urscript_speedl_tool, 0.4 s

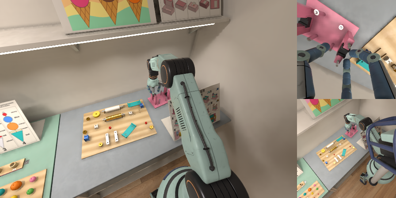R 37 623 665, 2 100 0, -87 2 -50, 39, tips 0 -50 147, 14 8 146, -13 8 147. Base. Camera 754, 0 72 69, 100 0 0

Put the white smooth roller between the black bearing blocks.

speedl(in_tool([-0.036, 0.112, -0.136, -0.01, -0.04, 0.61]), a=5)
rq_move(187)
set_thumb([0.000, 0.000, 0.000])
set_index([-0.004, 0.000, 0.003])
set_middle([0.000, 0.000, 0.000])
set_base([0.000, 0.000, 0.000])
